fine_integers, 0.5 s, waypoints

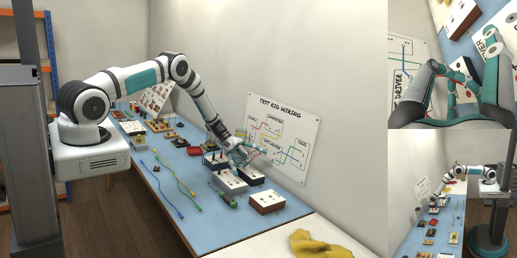R 735 2 90, 29 -79 -54, 24 61 -76, 5, tips 0 -3 131, 89 -29 145, 6 5 131, -13 16 130, -89 -29 145. Base. Camera -39 -802 665, 47 80 -36, 87 -48 7
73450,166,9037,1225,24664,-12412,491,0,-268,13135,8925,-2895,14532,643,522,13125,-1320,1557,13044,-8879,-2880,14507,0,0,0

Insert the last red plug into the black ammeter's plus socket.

76007,1902,7272,777,24700,-12452,0,0,855,12032,8959,-2880,14456,-281,-371,12223,-656,861,12474,-8882,-2891,14501,-42,11,1
